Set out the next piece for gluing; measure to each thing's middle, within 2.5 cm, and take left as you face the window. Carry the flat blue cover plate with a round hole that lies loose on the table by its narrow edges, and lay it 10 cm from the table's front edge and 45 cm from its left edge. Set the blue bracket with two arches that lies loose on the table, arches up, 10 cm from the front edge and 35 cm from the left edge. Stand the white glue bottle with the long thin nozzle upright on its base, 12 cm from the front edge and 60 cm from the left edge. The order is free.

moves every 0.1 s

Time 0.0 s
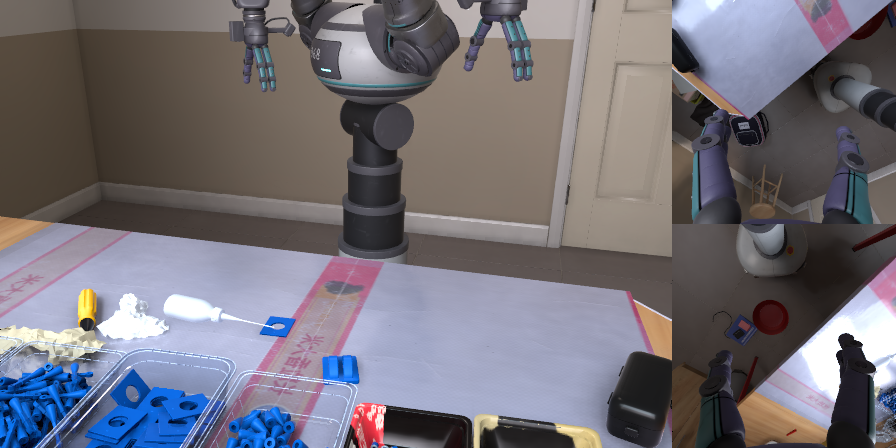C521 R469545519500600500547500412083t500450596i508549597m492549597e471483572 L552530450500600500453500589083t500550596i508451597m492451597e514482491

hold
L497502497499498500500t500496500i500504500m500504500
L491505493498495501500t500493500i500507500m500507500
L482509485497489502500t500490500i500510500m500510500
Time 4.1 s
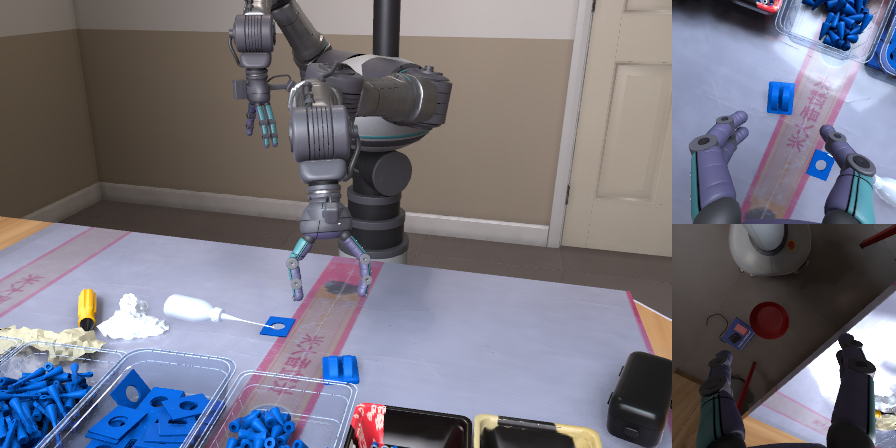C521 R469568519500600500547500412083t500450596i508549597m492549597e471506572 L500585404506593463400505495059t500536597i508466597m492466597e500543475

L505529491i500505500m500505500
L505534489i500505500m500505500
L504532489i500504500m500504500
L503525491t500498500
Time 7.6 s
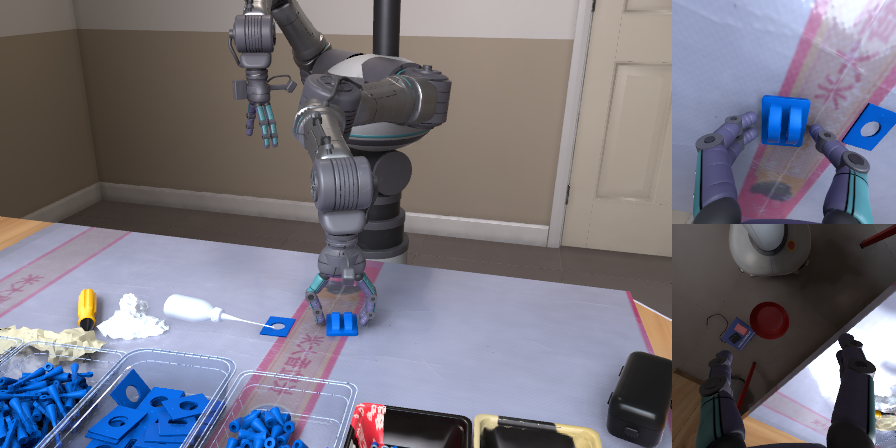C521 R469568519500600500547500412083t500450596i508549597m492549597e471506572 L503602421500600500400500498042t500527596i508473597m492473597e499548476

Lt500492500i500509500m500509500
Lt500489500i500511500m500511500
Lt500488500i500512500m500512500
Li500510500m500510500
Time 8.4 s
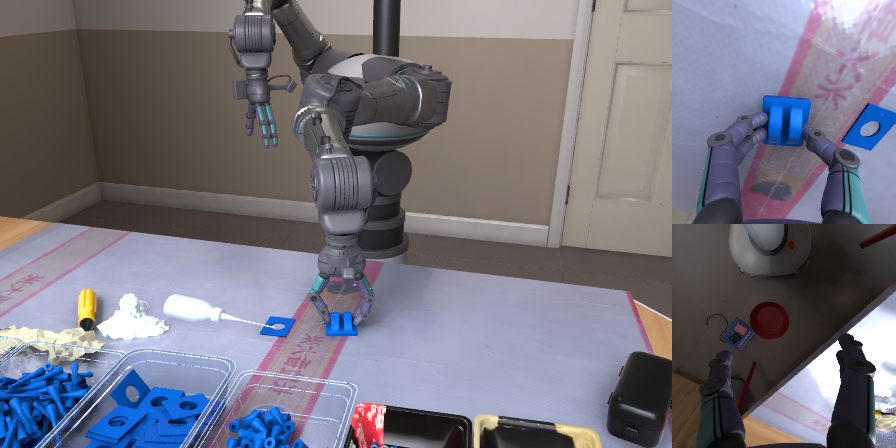C521 R469568519500600500547500412083t500450596i508549597m492549597e471506572 L503602421500600500400500498026t500518596i508481597m492481597e499548476

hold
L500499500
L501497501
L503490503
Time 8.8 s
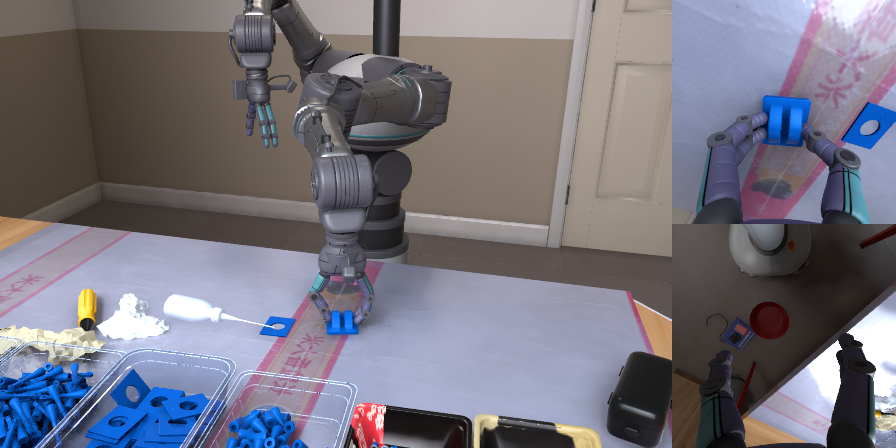C521 R469568519500600500547500412083t500450596i508549597m492549597e471506572 L504601421500600500400500498026t500518596i508481597m492481597e499548476

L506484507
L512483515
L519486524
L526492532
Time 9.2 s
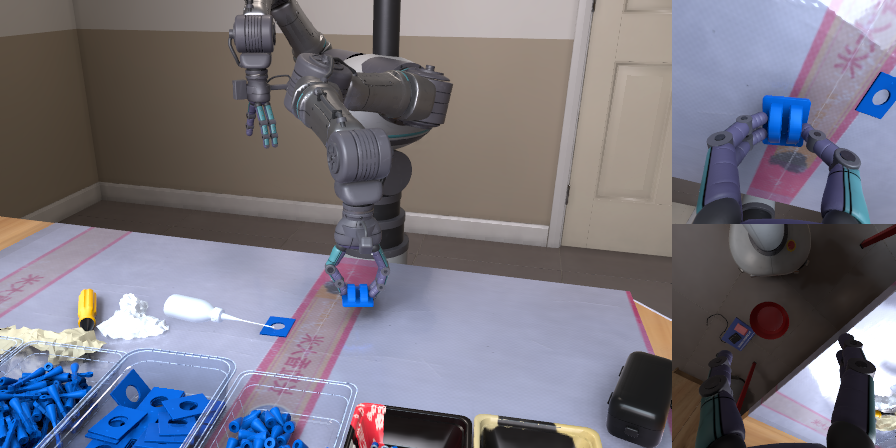C521 R469568519500600500547500412083t500450596i508549597m492549597e471506572 L510595429500600500400500498026t500518596i508481597m492481597e496541481

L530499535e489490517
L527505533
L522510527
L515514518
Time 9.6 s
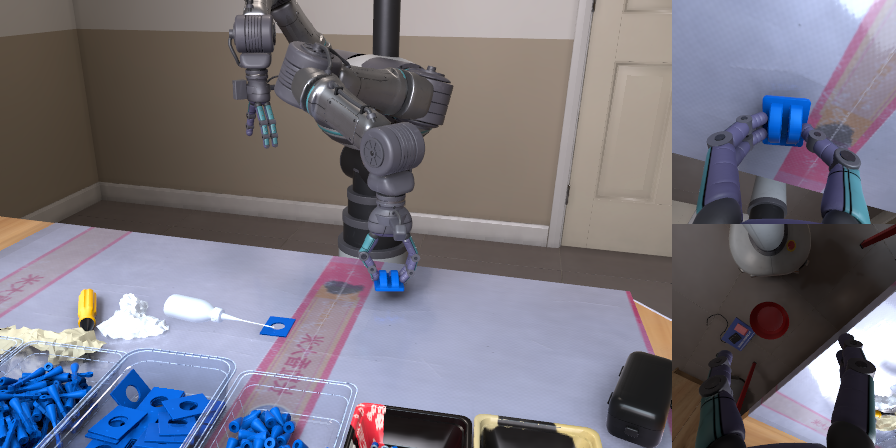C521 R469568519500600500547500412083t500450596i508549597m492549597e471506572 L520597442500600500400500498026t500518596i508481597m492481597e492538486

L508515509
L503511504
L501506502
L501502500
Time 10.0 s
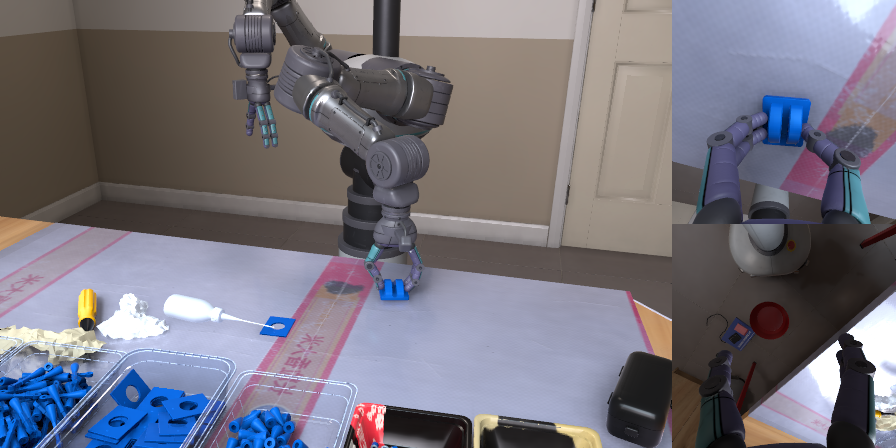C521 R469568519500600500547500412083t500450596i508549597m492549597e471506572 L521601443500600500400500498026t500518596i508481597m492481597e492539486

hold
L500500500
hold
Lt500486495
L500499500t500491497i500506498m500506498
Lt500502499i500498499m500498499
L500499500t500509500i500492500m500492500
L500499500t500511500i500491500m500491500
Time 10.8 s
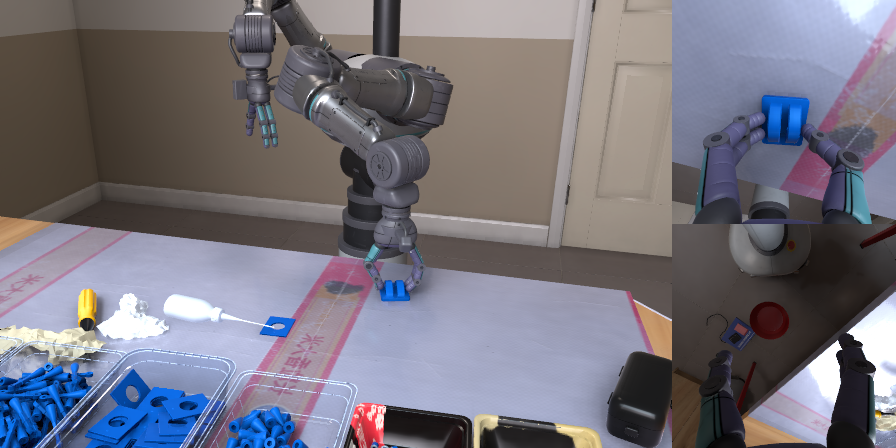C521 R469568519500600500547500412083t500450596i508549597m492549597e471506572 L521601443500600500400500498033t500522596i508477597m492477597e492539486

L500498500i500493500m500493500
L500496500t500504500
L500491500m500499500
L499486500e499496503
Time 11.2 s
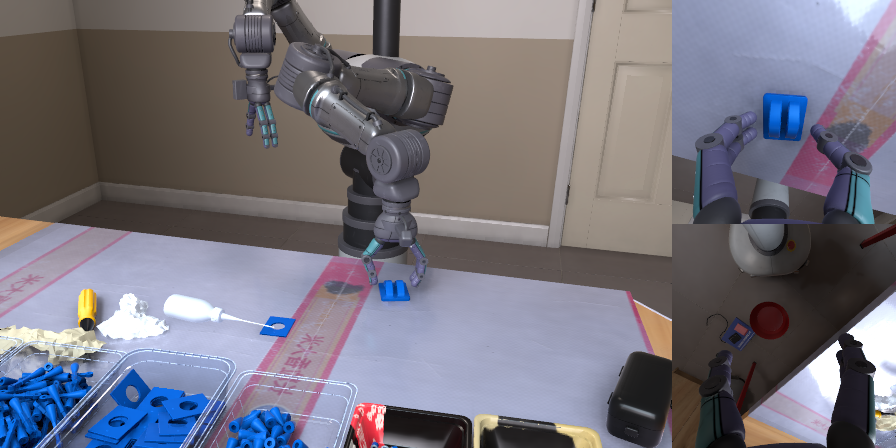C521 R469568519500600500547500412083t500450596i508549597m492549597e471506572 L521599443500600500400500498044t500528596i508473597m492473597e492538487

L492480497499501500500
L483477492496503499500
L471481487493504499500
L459488482491506499500e491504514
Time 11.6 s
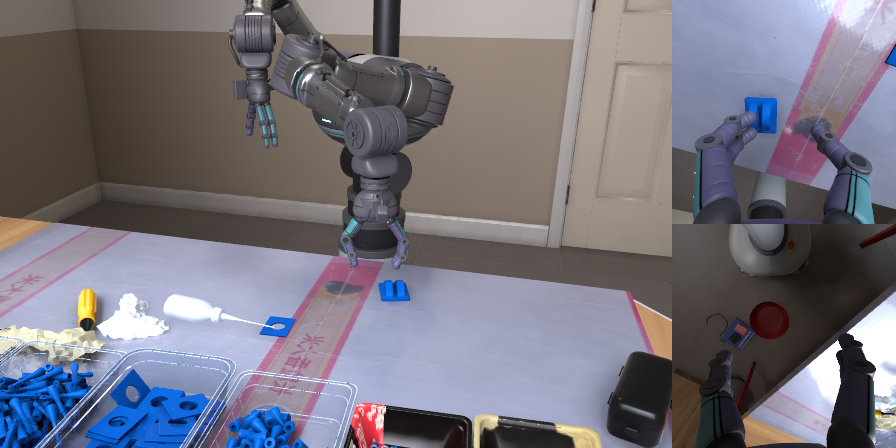C521 R469568519500600500547500412083t500450596i508549597m492549597e471506572 L512591439501600493400501503044t500528596i508472597m492472597e490535491

L452492478490507499500e491509512
L450494477489507499500e493510508
L451494478489507500500e495511505
L454494480490507500500
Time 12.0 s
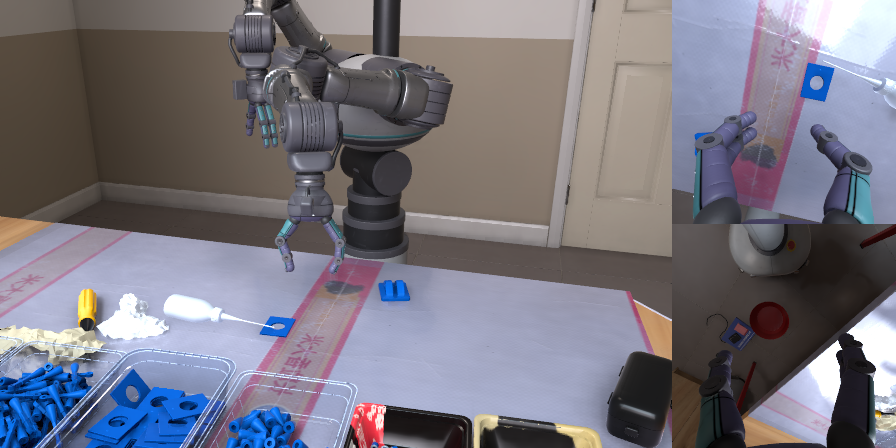C521 R469568519500600500547500412083t500450596i508549597m492549597e471506572 L491588429501597477401504513044t500528596i508472597m492472597e487540494

L465496484492505499500
L477497489494503500500
L489500494
L497503498
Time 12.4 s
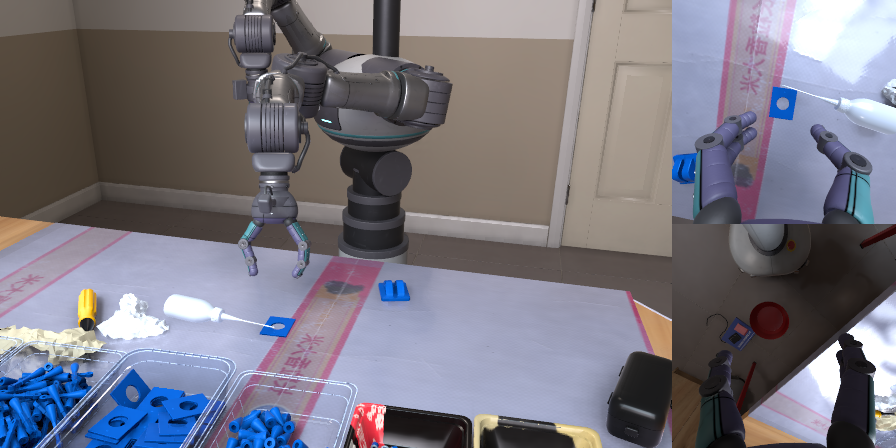C521 R469568519500600500547500412083t500450596i508549597m492549597e471506572 L483588425500596471401505516044t500528596i508472597m492472597e487542493

L500503499
hold
hold
hold
L501507498
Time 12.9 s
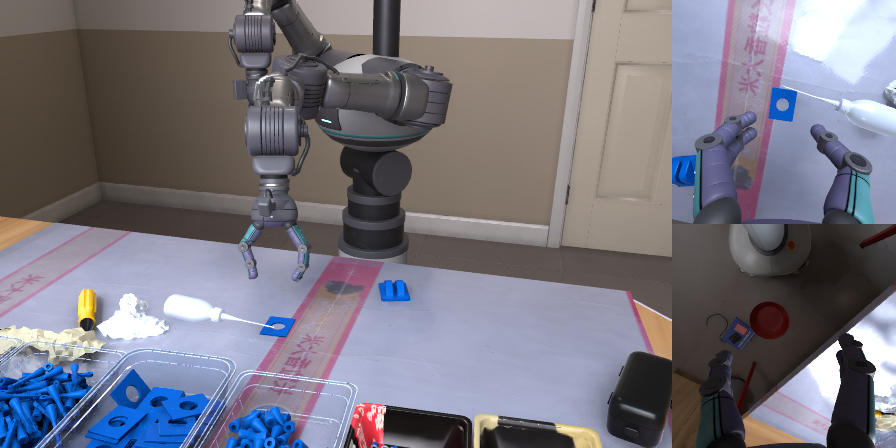C521 R469568519500600500547500412083t500450596i508549597m492549597e471506572 L483588425500596471401505516044t500528596i508472597m492472597e487543493

L501516496500501499500t500495500i500504500m500504500
L501524494t500499500i500501500m500501500
L502528492t500497500i500502500m500502500
L501524493t500499500i500501500
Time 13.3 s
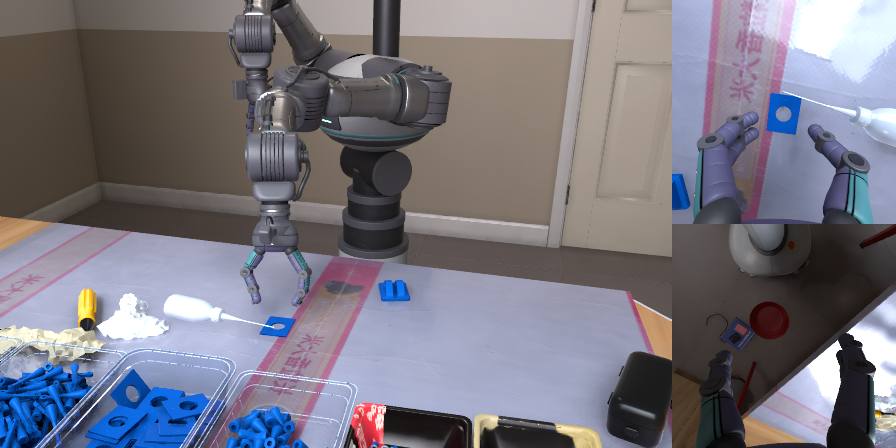C521 R469568519500600500547500412083t500450596i508549597m492549597e471506572 L483597422501596471402506517040t500526596i508474597m492474597e488547490

L500517495t500499500
L500510497
L501506498t500501500
hold
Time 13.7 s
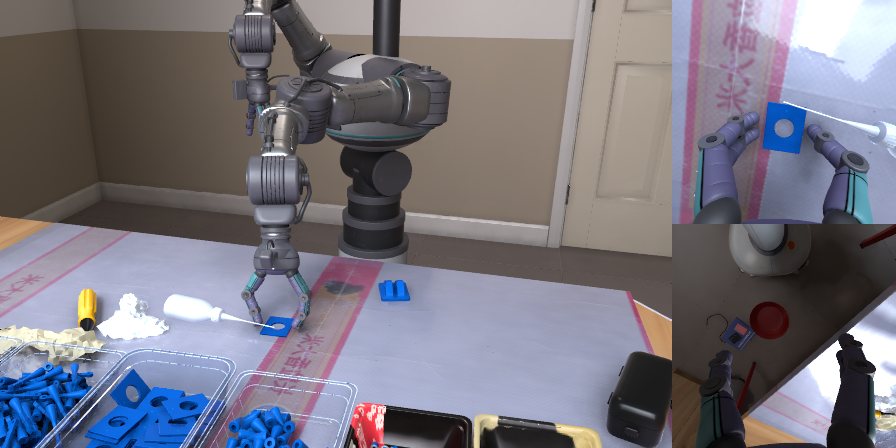C521 R469568519500600500547500412083t500450596i508549597m492549597e471506572 L483602421500596471402506517039t500525596i508475597m492475597e489550487

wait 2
Lt500497500i500504500m500504500
Lt500493500i500507500m500507500
Lt500490500i500510500m500510500
Lt500488500i500511500m500512500
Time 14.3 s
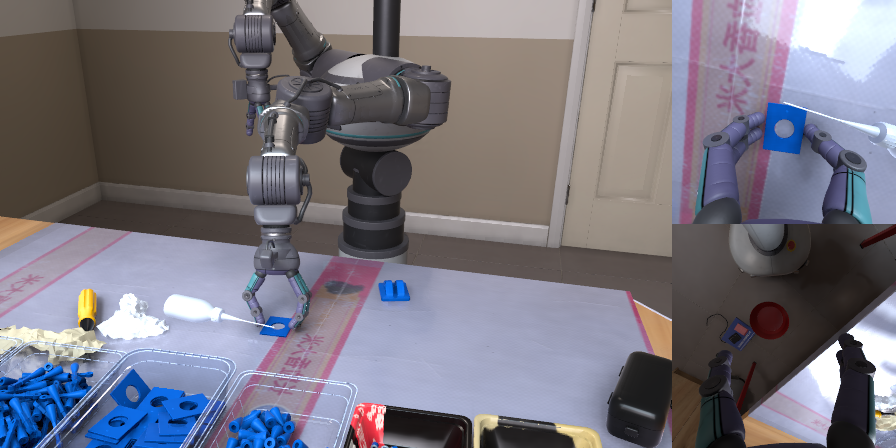C521 R469568520500600500547500412083t500450596i508549597m492549597e471506572 L483602421500596471402506517030t500520596i508480597m492478597e489550487

Lt500497499i500503499m500504499
Lt500496499i500504499m500506499
Lt500497499i500503499m500506499
hold
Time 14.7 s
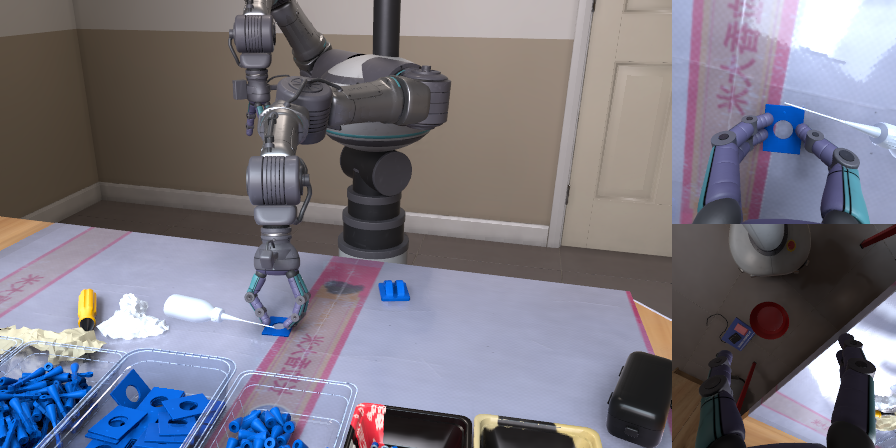C521 R469568520500600500547500412083t500450596i508549597m492549597e471506572 L483602421501596471402506517020t500515595i508486596m492482596e489550487

hold
hold
hold
Le501496498
Le503488497
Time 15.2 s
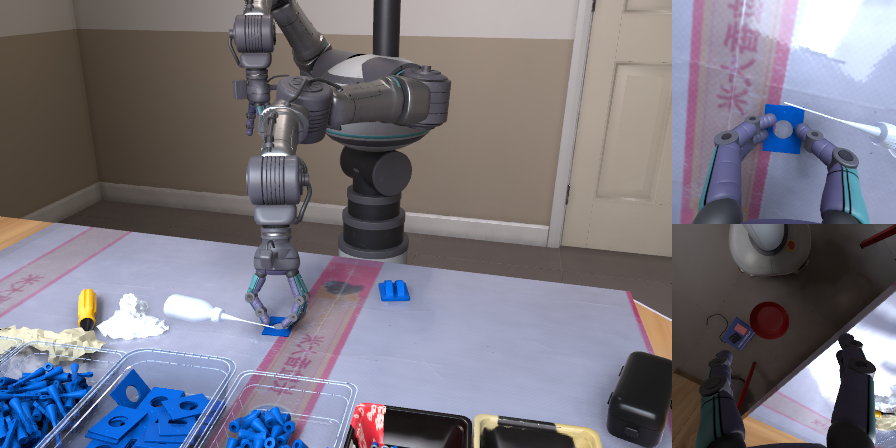C521 R469568520500600500547500412083t500450596i508549597m492549597e471506572 L483602421501596471402506517019t500515595i508488596m492482597e490550487

Le506481494
Le508480492
L500502500e509482494
Le509486492
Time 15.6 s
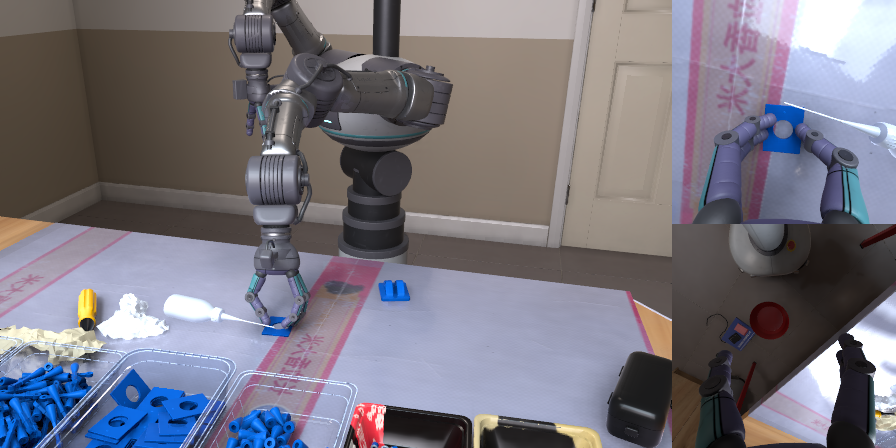C521 R469568520500600500547500412083t500450596i508549597m492549597e471506572 L483602420501595470402506517019t500515596i508488596m492482597e492542484

Le509488493
L500501501
L501499502
L503497506
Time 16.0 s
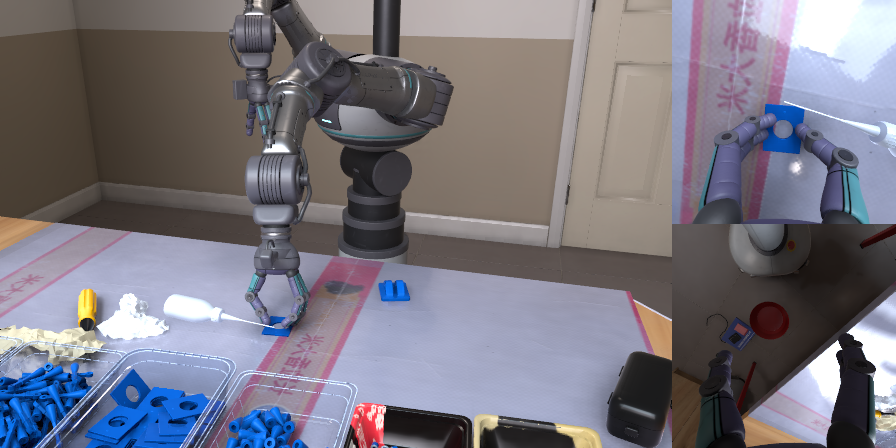C521 R469568519500600500547500412083t500450596i508549597m492549597e471506572 L483602421501596471402506517019t500515596i508488596m492482597e494538483

L506494513
L511490522e500472515
L515489530
L518492538
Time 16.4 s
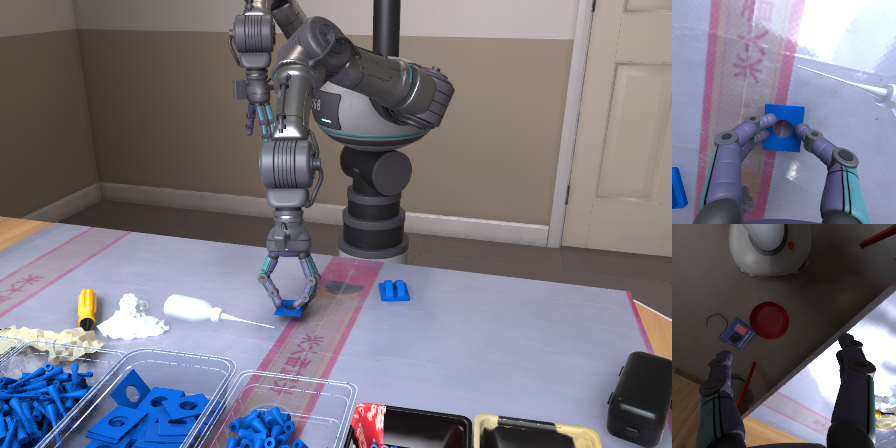C521 R469568519500600500547500412083t500450596i508549597m492549597e471506572 L488599429500596470402506517019t500515596i508488596m492483597e494528489

L520498542
L521502542
L519505537
L514509527
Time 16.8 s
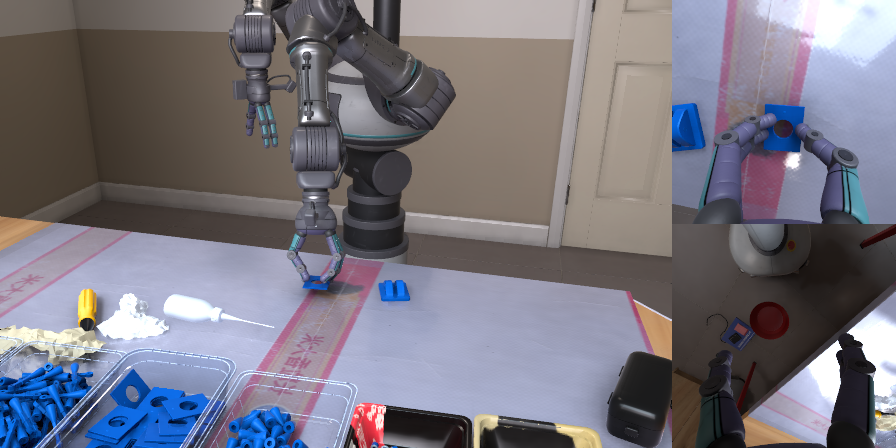C521 R469568519500600500547500412083t500450596i508549597m492549597e471506572 L496599446500595470402506517019t500515596i508488596m492483597e498516496

L508511516500500500500
L504508507
L501504502
hold
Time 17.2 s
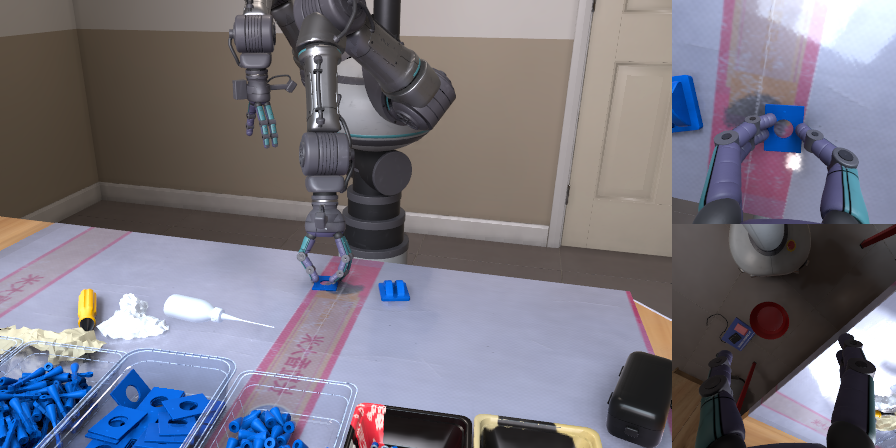C521 R469568520500600500547500412083t500450596i508549597m492549597e471506572 L498602450500595470402506517019t500515596i508488596m492483597e500515494

L500502500
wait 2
Lt500497499
Lt500502500i500495501m500499500
L500501500t500509500i500488501m500493500
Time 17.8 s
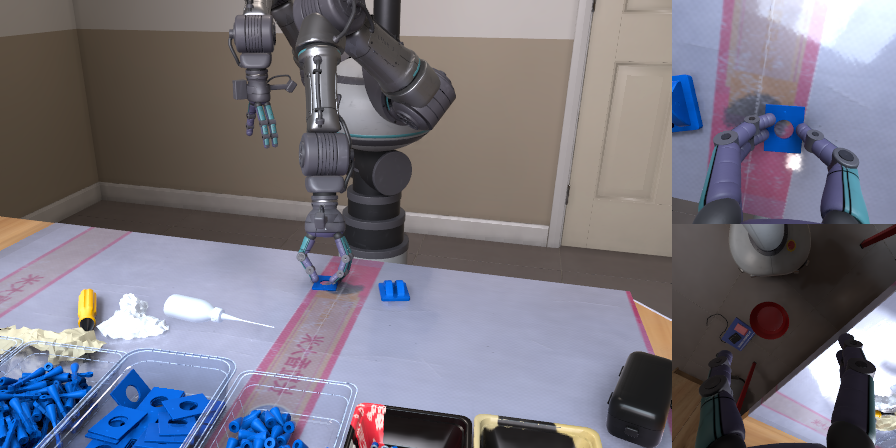C521 R469568519500600500547500412083t500450596i508549597m492549597e471506572 L498602450500595470402506517020t500516596i508486596m492483596e500515494

Lt500512500i500485500m500490500
L500499499t500513500i500488500m500489500
L500497499t500510500m500494500
L500492500t500507500
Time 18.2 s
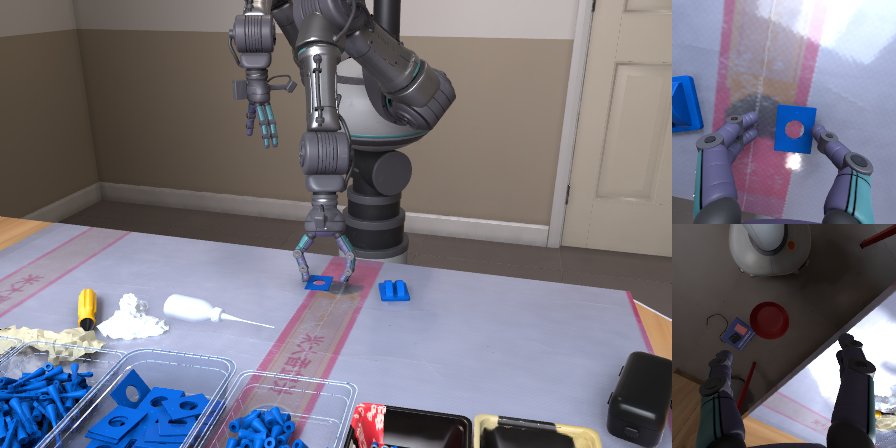C521 R469568519500600500547500412083t500450596i508549597m492549597e471506572 L498601450500595470402505517045t500529596i508473597m492473596e500515494

L500487501500501500500t500501500
L498482501499504500500t500498500
L495479498498508501500
L491483494497516502500
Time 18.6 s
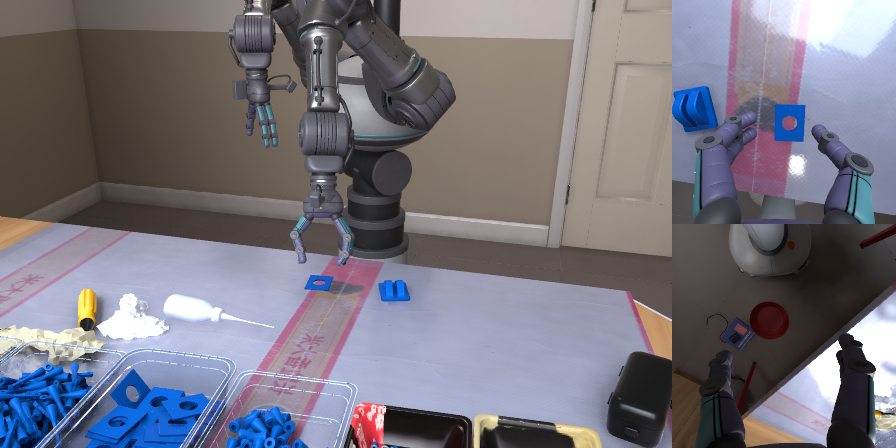C521 R469568519500600500547500412083t500450596i508549597m492549597e471506572 L496594450497595469404505526045t500529596i508473597m492473597e501511499

L487490490496523503500
L485495487496527503500
L484497485496528503500
L483497485495529504500
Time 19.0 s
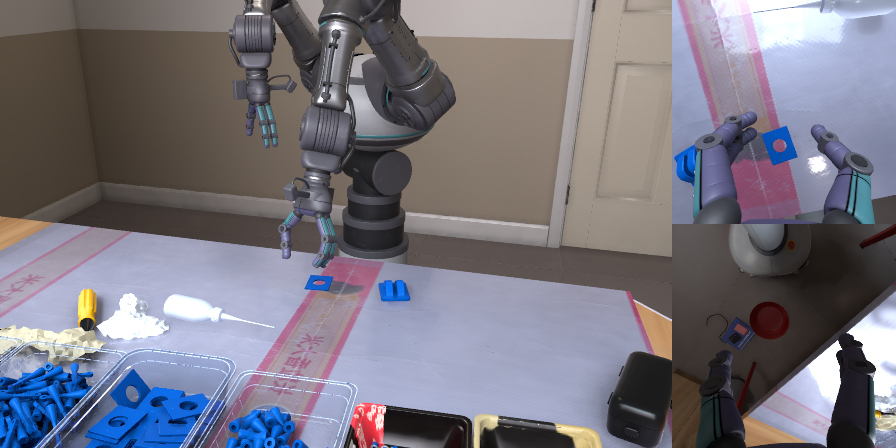C521 R469568519500600500547500412083t500450596i508549597m492549597e471506572 L490592444480592468421504561044t500528596i508473597m492473597e511508491

L483497485495529504500
L483497485495529504500
L483497485495528503500
L484497485495528503500
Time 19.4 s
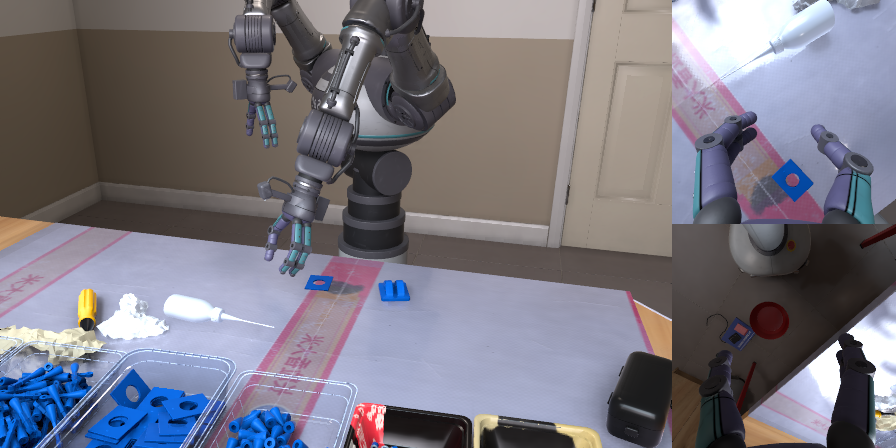C521 R469568519500600500547500412083t500450596i508549597m492549597e471506572 L482590438462589473453506588044t500528596i508473597m492473597e520511480

L484498485495529504500
L483498485495529504500
L483497484495529504500
L482497485495529504500
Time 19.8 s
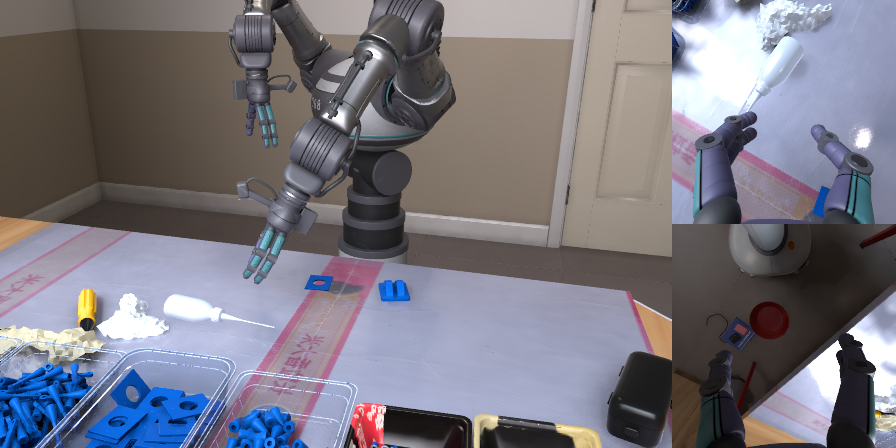C521 R469568519500600500547500412083t500450596i508549597m492549597e471506572 L474589431448585486493512599044t500528596i508473597m492473597e526519472

L483497485495528503500
L484498485495527503500
L485498486495526503500
L489498489497520503500
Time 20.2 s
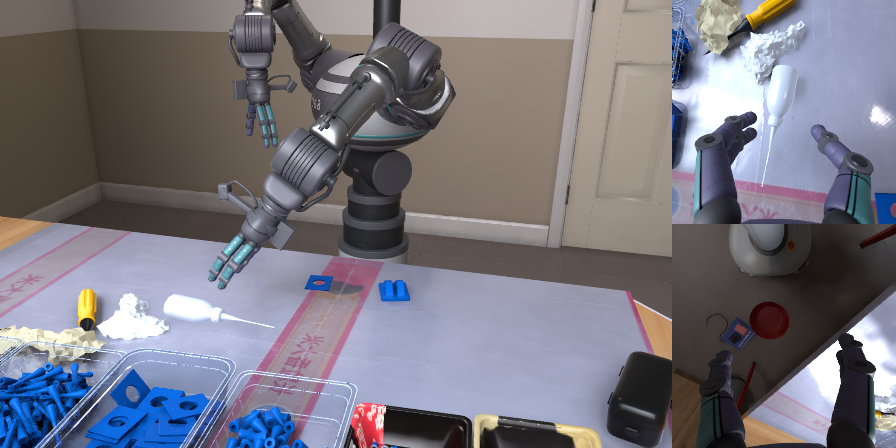C521 R469568519500600500547500412083t500450596i508549597m492549597e471506572 L468589426443582502530519593044t500528596i508473597m492473597e524530466

L492498493498513502500
L495500497
L496502499
hold
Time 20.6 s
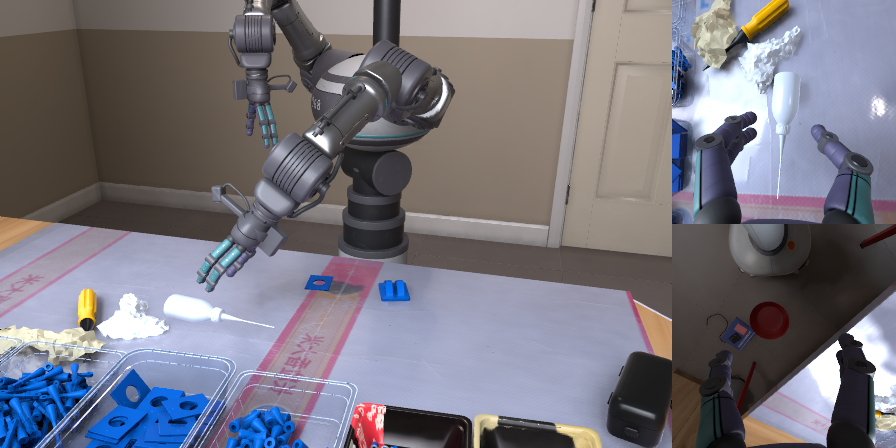C521 R469568519500600500547500412083t500450596i508549597m492549597e471506572 L466589424442581506537520591044t500528596i508473597m492473597e521536465

L499501500500500500500
hold
hold
hold
L496505502t500499500m500501500
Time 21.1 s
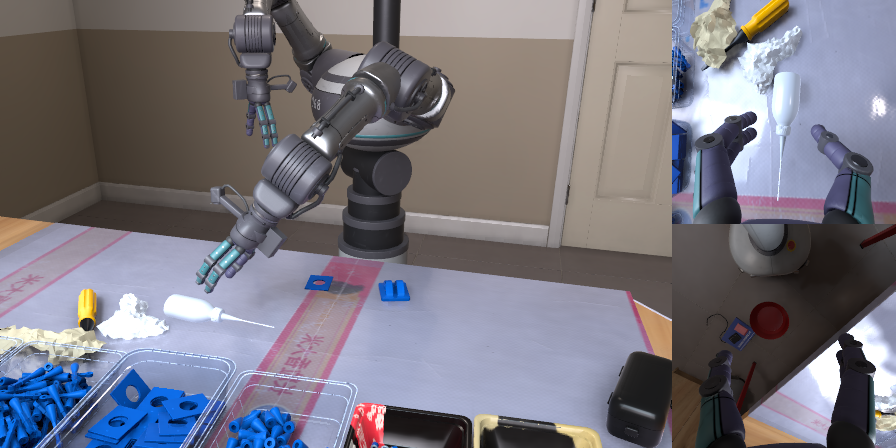C521 R469568519500600500547500412083t500450596i508549597m492549597e471506572 L466589424442581506537520591044t500528596i508473597m492473597e521536465

L491512503501501500500
L487519503
L484522503501501499500
L486518503
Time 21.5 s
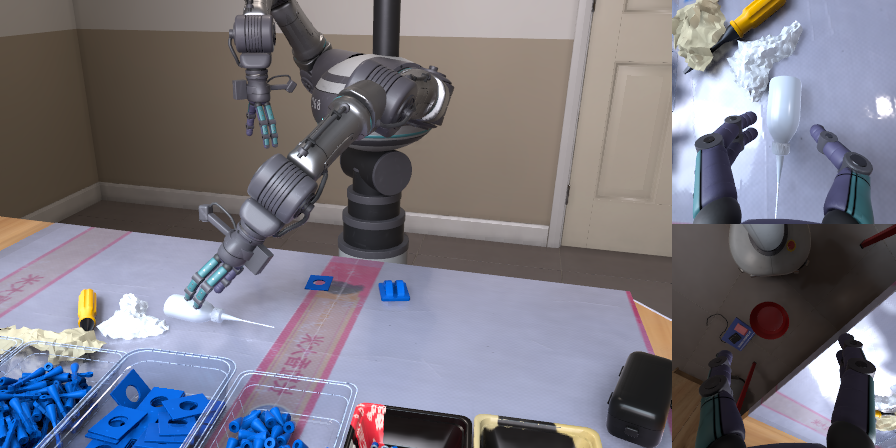C521 R469568519500600500547500412083t500450596i508549597m492549597e471506572 L461596425443582507539519590043t500528596i508473597m492473597e516544465

L490513502
L495508501
L497505500
hold
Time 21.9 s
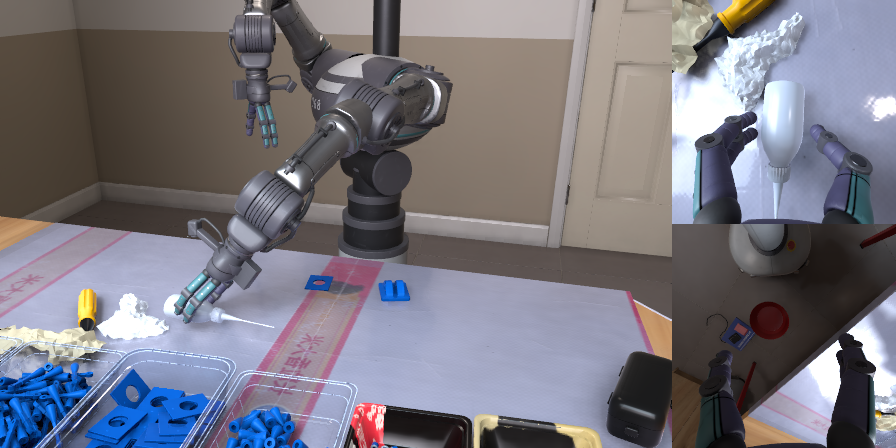C521 R469568519500600500547500412083t500450596i508549597m492549597e471506572 L458601426443582508539519590043t500528596i508473597m492473597e512549466

hold
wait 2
Lt500498500i500502500m500502500
Lt500495500i500505500m500505500
hold
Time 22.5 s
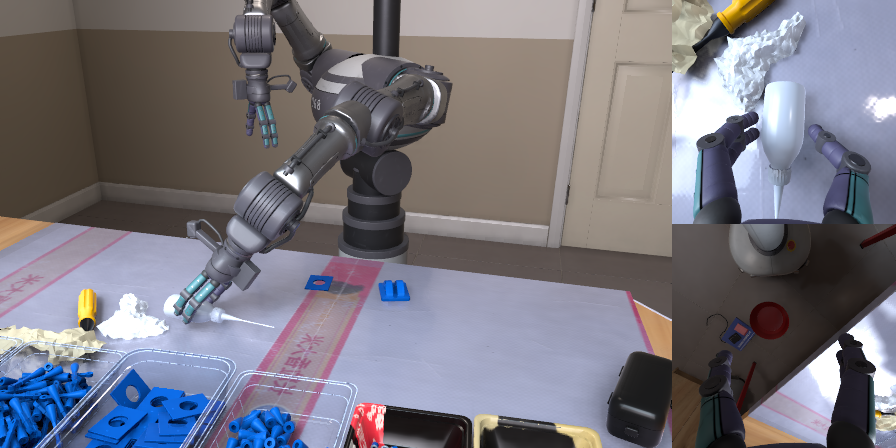C521 R469568519500600500547500412083t500450596i508549597m492549597e471506572 L457601426443582508539519590038t500525596i508475597m492476597e512549466

Lt500495500i500505500m500505500
Lt500495500i500505500m500505500
Lt500495500i500505500m500505500
Lt500501500i500505500m500499500
Lt500497500i500502500m500502500
Lt500495499i500502499m500503499
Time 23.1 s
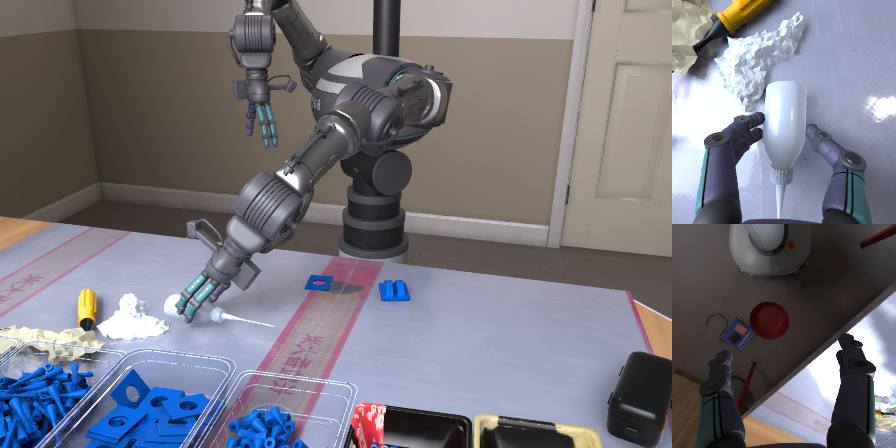C521 R469568519500600500547500412083t500450596i508549597m492549597e471506572 L457601426443582508539519590033t500523596i508479597m492478597e512549466

Lt500494499m500504499
Li500503499
hold
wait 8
L501495501
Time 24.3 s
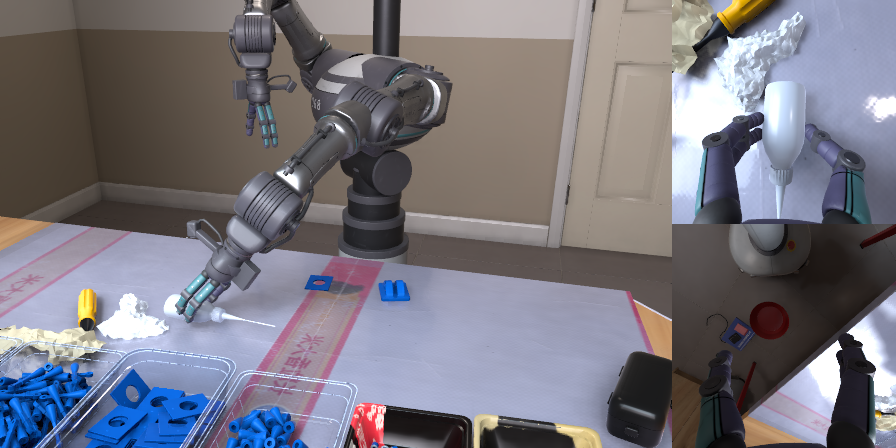C521 R469568519500600500547500412083t500450596i508549597m492549597e471506572 L457601426443582508539519590031t500521596i508479596m492479597e512549466

L502491501
L504485501499501500500
L504482501497503500500
L504484504493506498500
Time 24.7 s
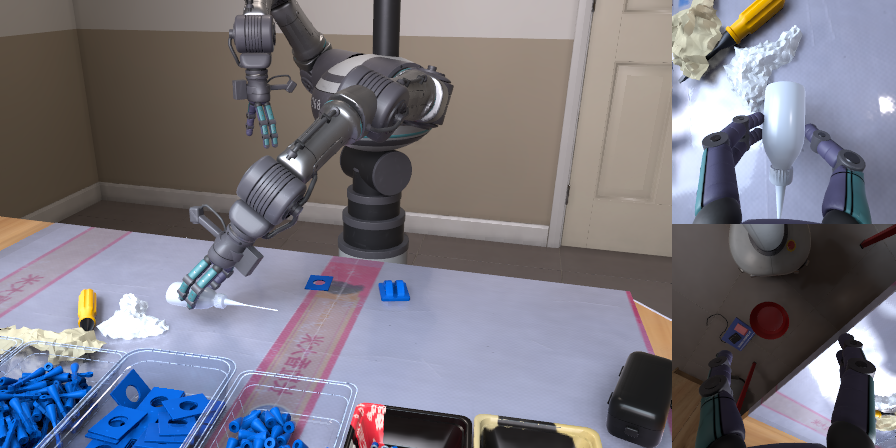C521 R469568519500600500547500412083t500450596i508549597m492549597e471506572 L459595426443582507540520589031t500521596i508479596m492479597e514543466

L502489508488509497500
L501493510485512496500
L501496511483514496500
L501498512482515496500
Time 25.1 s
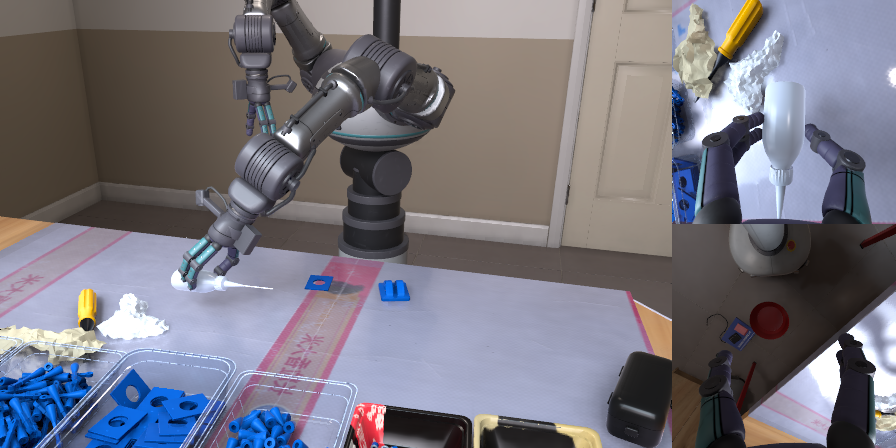C521 R469568519500600500547500412083t500450596i508549597m492549597e471506572 L459592430448585499555535575031t500521596i508479596m492479597e517533468

L501498512482515496500
L500498512482515496500
L500498512482515496500
L501498512483515495500
